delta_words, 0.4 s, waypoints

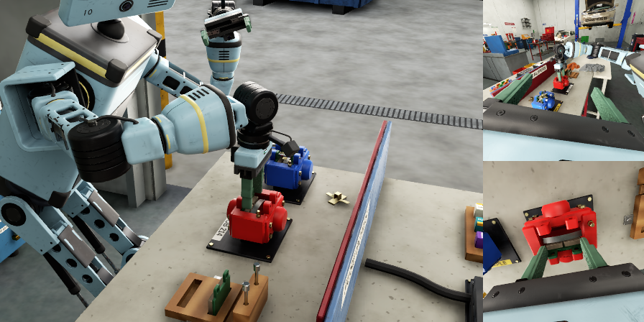R 26 592 1004, -1 100 -1, -33 -1 -94, 61. L -38 367 1479, 8 7 -99, -95 30 -5, 110. Base. Camera 1573, 0 45 89, 100 0 0

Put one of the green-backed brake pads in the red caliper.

R down 1 tipaway 0 open 15 L right 0 B500500500
